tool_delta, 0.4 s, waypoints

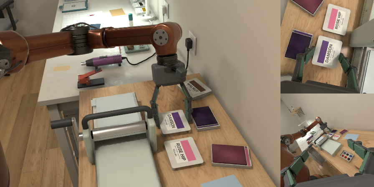R -152 328 188, 36 34 87, 88 19 -44, 138. L 64 601 699, 5 95 -31, -99 0 -16, 89. Camera 627, -4 58 81, 100 7 0

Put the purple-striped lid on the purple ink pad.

R500500500 L513495462500500501489
